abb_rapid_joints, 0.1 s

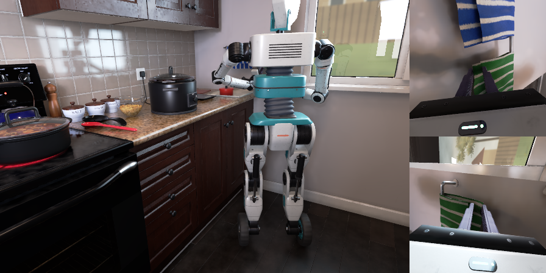R joints 24 14 -53 96 -91 -80 -5, 562 -174 1116, 75 -44 50, 43 -25 -87, 24. L joints 58 23 -88 80 -84 -53 52, 652 -10 1121, 75 -43 50, -43 25 87, 28. Torso joints 404. Base. Camera -1469 357 1226, 95 5 -31, 4 -100 -3
T_ROB_R: MoveAbsJ [24.3,13.6,-53.2,96.0,-91.4,-80.3,-5.4], vmax, fine, tool0;
T_ROB_R: g_MoveTo 23.7;
T_ROB_L: MoveAbsJ [58.4,22.9,-87.6,80.2,-84.4,-53.1,52.3], vmax, fine, tool0;
T_ROB_L: g_MoveTo 28.3;
Set_torso [403.5];
Set_base [0.0,0.0,0.0];

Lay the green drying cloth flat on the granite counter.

T_ROB_L: g_MoveTo 23.8;
